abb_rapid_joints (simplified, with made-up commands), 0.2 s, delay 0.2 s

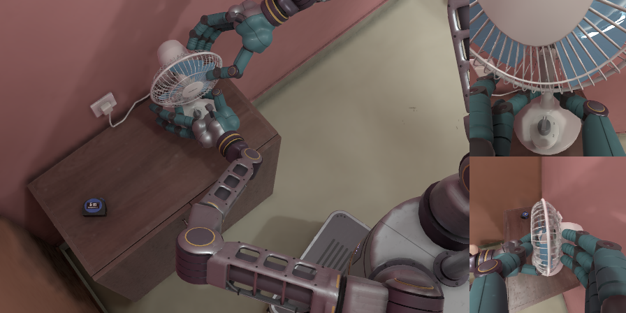R joints 27 43 17 96 50 30 -33, 853 -134 366, 46 68 -57, 85 -53 6, 69, tips 0 -51 232, 37 46 235, 0 46 235, -37 47 234. L joints 24 87 32 97 -18 -58 36, 903 -77 149, 92 -30 -27, -31 -95 0, 23, tips 0 26 231, 37 -125 232, 0 -25 234, -37 -126 231. Torso joints 259. Camera 259 475 1840, 22 -26 -94, -80 -60 -2
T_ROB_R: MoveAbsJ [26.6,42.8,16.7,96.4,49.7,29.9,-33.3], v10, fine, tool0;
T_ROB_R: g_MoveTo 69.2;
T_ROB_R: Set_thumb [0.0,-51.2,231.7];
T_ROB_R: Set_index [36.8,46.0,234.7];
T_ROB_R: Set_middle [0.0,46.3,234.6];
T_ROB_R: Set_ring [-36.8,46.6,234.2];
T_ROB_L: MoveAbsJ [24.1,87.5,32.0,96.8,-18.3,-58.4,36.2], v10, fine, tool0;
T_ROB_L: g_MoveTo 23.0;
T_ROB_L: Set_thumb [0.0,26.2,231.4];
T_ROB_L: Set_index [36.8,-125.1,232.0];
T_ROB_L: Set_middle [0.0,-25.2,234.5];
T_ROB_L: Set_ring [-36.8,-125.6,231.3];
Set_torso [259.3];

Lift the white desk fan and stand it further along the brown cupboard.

T_ROB_R: MoveAbsJ [26.2,43.2,24.8,104.1,55.8,18.3,-38.6], v300, fine, tool0;
T_ROB_R: g_MoveTo 54.2;
T_ROB_R: Set_thumb [0.0,-32.0,227.5];
T_ROB_R: Set_index [36.9,36.0,232.5];
T_ROB_R: Set_middle [0.0,37.8,233.3];
T_ROB_R: Set_ring [-36.9,36.4,231.7];
T_ROB_L: MoveAbsJ [32.6,81.9,29.8,103.9,-25.4,-58.2,39.6], v300, fine, tool0;
T_ROB_L: g_MoveTo 8.0;
T_ROB_L: Set_thumb [0.0,7.9,224.4];
T_ROB_L: Set_index [36.9,-124.4,232.3];
T_ROB_L: Set_middle [0.0,3.3,221.8];
T_ROB_L: Set_ring [-36.9,-125.1,231.5];
